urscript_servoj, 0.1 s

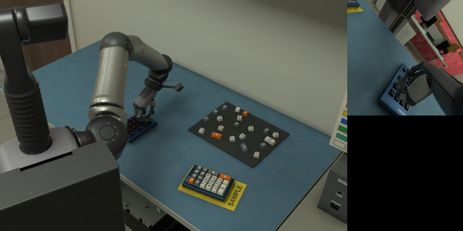R joints 120 24 -40 76 -142 85 7, 374 -406 850, 0 0 -100, -30 95 0, 5, tips 15 26 90, 15 51 92, 5 37 57, -9 35 51. Torso joints 723. Base. Camera -682 65 1787, 68 -38 -62, -48 -88 1
servoj([2.0994, 0.4195, -0.7052, 1.3338, -2.4800, 1.4894, 0.1253])
rq_move(240)
set_thumb([0.015, 0.026, 0.090])
set_index([0.015, 0.051, 0.092])
set_middle([0.005, 0.037, 0.057])
set_ring([-0.009, 0.035, 0.051])
set_torso([0.723])
set_base([0.000, 0.000, 0.0000])

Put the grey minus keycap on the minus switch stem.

servoj([2.0834, 0.4150, -0.6763, 1.3168, -2.5048, 1.4857, 0.1129])
rq_move(252)
set_thumb([0.015, 0.028, 0.090])
set_index([0.015, 0.048, 0.092])
set_middle([0.005, 0.037, 0.058])
set_ring([-0.009, 0.035, 0.052])
set_torso([0.722])
set_base([0.000, 0.000, 0.0002])
